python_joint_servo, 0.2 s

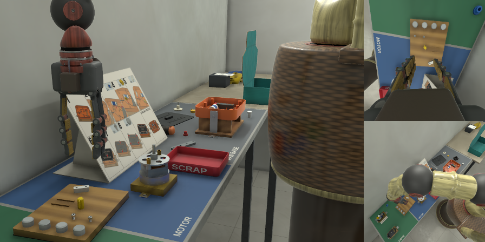R joints -46 41 28 78 -1 33 -65, 470 462 150, 0 -1 -100, 93 38 0, 54. Torso joints 413. Base. Camera -88 995 414, 49 -83 -27, -86 -51 0
arm.servo_j([-0.811, 0.714, 0.489, 1.360, -0.011, 0.575, -1.139])
arm.gripper.move(0.054)
torso.move(0.413)
base.move(0.000, 0.000, 0.000)

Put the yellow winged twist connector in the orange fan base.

arm.servo_j([-0.837, 0.782, 0.486, 1.304, 0.000, 0.555, -1.218])
